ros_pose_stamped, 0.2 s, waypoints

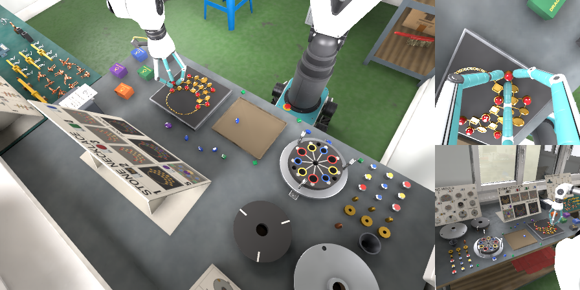R 485 -427 35, 0 0 -100, -100 9 0, 17, tips 0 -14 200, 15 9 200, -11 7 200. Base. Camera 898 60 668, -37 -29 -88, -51 86 -7
pose: {position: {x: 0.4848, y: -0.4271, z: 0.0345}, orientation: {x: 0.676, y: -0.737, z: -0.001, w: 0.001}}
gripper: {position: 0.0172}
thumb: {thumb_x: 0.0000, thumb_y: -0.0142, thumb_z: 0.1996}
index: {index_x: 0.0148, index_y: 0.0093, index_z: 0.2002}
middle: {middle_x: -0.0113, middle_y: 0.0070, middle_z: 0.1998}
base: {forward: 0.0000, left: 0.0000, turn_left: 0.000}

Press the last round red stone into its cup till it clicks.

pose: {position: {x: 0.4848, y: -0.4271, z: 0.0400}, orientation: {x: 0.676, y: -0.737, z: -0.001, w: 0.001}}
gripper: {position: 0.0170}
thumb: {thumb_x: 0.0000, thumb_y: -0.0148, thumb_z: 0.1996}
index: {index_x: 0.0130, index_y: 0.0075, index_z: 0.2002}
middle: {middle_x: -0.0126, middle_y: 0.0076, middle_z: 0.1999}
base: {forward: -0.0001, left: -0.0002, turn_left: 0.000}
